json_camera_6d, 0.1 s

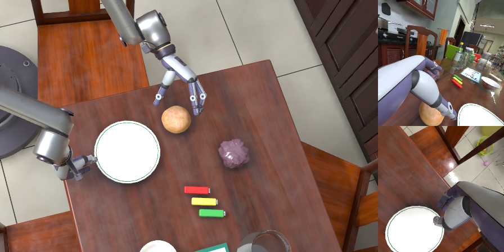R -291 109 1690, 57 -9 82, -67 53 53, 24, tips 17 31 137, 24 71 138, 5 72 138, -14 72 134. L -35 -59 1727, -16 96 24, -96 -21 20, 106, tips 17 12 136, 28 -115 137, 5 -116 138, -18 -116 134. Camera 2470, 12 -34 -93
{"right": {"position": [-0.291, 0.109, 1.690], "rotation": [0.479, 0.845, -0.239, -0.667, 0.527, 0.527], "gripper": 0.024, "thumb": [0.017, 0.031, 0.137], "index": [0.024, 0.071, 0.138], "middle": [0.005, 0.072, 0.138], "ring": [-0.014, 0.072, 0.134]}, "left": {"position": [-0.035, -0.059, 1.727], "rotation": [-0.244, 0.200, -0.949, -0.956, -0.212, 0.201], "gripper": 0.106, "thumb": [0.017, 0.012, 0.136], "index": [0.028, -0.115, 0.137], "middle": [0.005, -0.116, 0.138], "ring": [-0.018, -0.116, 0.134]}}

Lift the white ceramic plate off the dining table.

{"right": {"position": [-0.284, 0.115, 1.707], "rotation": [0.478, 0.845, -0.240, -0.666, 0.527, 0.528], "gripper": 0.024, "thumb": [0.017, 0.031, 0.137], "index": [0.024, 0.072, 0.138], "middle": [0.005, 0.073, 0.138], "ring": [-0.014, 0.072, 0.134]}, "left": {"position": [-0.035, -0.059, 1.727], "rotation": [-0.244, 0.200, -0.949, -0.956, -0.212, 0.201], "gripper": 0.106, "thumb": [0.017, 0.012, 0.136], "index": [0.028, -0.115, 0.137], "middle": [0.005, -0.116, 0.138], "ring": [-0.018, -0.116, 0.134]}}
